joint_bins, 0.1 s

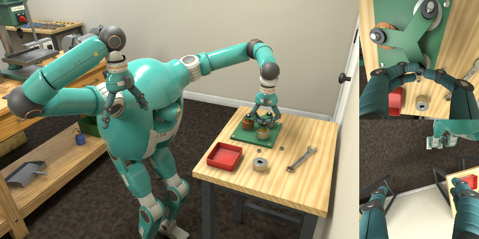R joints 170 103 -96 123 137 -115 -28, 280 -299 1162, 0 0 -100, 0 100 0, 126, tips 0 -75 146, 12 74 147, -12 74 147. L joints 108 81 -74 111 -78 90 75, 470 259 939, -1 1 -100, 94 35 -1, 8, tips 0 15 129, 12 -7 131, -12 -12 131. Torso joints 404. Base. Camera 957 -748 1591, -61 62 -50, 73 68 -5

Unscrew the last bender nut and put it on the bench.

128 128 128 128 128 128 128 255 128 128 128 128 128 128 128 128 128 128 128 127 128 128 127 172 0 128 128 128 128 128 128 128 128 128 128 128 128 128
